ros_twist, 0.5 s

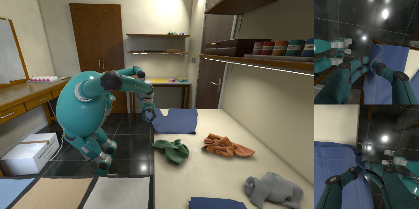R 461 -211 880, -1 0 -100, -99 -17 1, 0, tips 0 -16 144, 12 -2 144, -12 -2 145. L 390 174 912, -1 1 -100, 99 11 -1, 0, tips 0 18 143, 12 2 145, -12 2 145. Base. Camera 485 -1100 1347, 4 93 -36, 100 -4 1

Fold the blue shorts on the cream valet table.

right_twist: {linear: {x: 0.021, y: -0.001, z: 0.028}, angular: {x: 0.00, y: 0.00, z: -0.08}}
right_gripper: {position: 0.000}
right_thumb: {thumb_x: 0.000, thumb_y: 0.000, thumb_z: 0.000}
right_index: {index_x: 0.000, index_y: 0.000, index_z: 0.000}
right_middle: {middle_x: 0.000, middle_y: 0.000, middle_z: 0.000}
left_twist: {linear: {x: 0.080, y: -0.002, z: 0.089}, angular: {x: 0.00, y: 0.01, z: -0.05}}
left_gripper: {position: 0.000}
left_thumb: {thumb_x: 0.000, thumb_y: 0.000, thumb_z: 0.000}
left_index: {index_x: 0.000, index_y: 0.000, index_z: 0.000}
left_middle: {middle_x: 0.000, middle_y: 0.000, middle_z: 0.000}
cmd_vel: {linear: {x: -0.001, y: 0.000}, angular: {z: 0.000}}
